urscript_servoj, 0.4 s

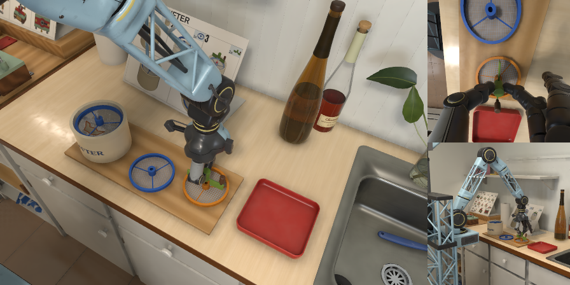R joints 18 24 4 120 -2 36 -17, 589 -140 85, 1 0 -100, 100 7 1, 13, tips 0 -19 175, 30 97 176, 0 17 178, -30 97 176. Torso joints 541. Camera 157 -358 770, 59 27 -76, 46 -89 4
servoj([0.3145, 0.4104, 0.0628, 2.0993, -0.0366, 0.6258, -0.2965])
rq_move(233)
set_thumb([0.000, -0.019, 0.175])
set_index([0.030, 0.097, 0.176])
set_middle([0.000, 0.017, 0.178])
set_ring([-0.030, 0.097, 0.176])
set_torso([0.541])

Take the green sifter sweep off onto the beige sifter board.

servoj([0.3293, 0.4253, 0.0702, 2.1297, -0.0247, 0.5455, -0.3142])
rq_move(254)
set_thumb([0.000, 0.012, 0.158])
set_middle([0.000, -0.033, 0.146])
